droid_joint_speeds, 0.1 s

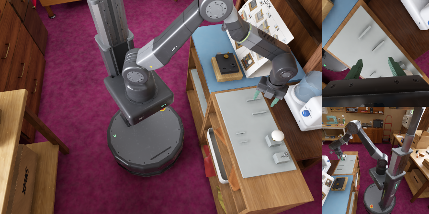R joints -52 48 72 1 60 116, 460 416 138, -1 0 -100, 90 44 -1, 68. Torso joints 402. Base. Camera 714 -268 1044, -46 26 -85, 55 84 -4

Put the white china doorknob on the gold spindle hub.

[0.36, 0.25, -0.47, 0.00, 0.21, -0.20, 0.38, 0.000, 0.000, 0.000, 0.00]
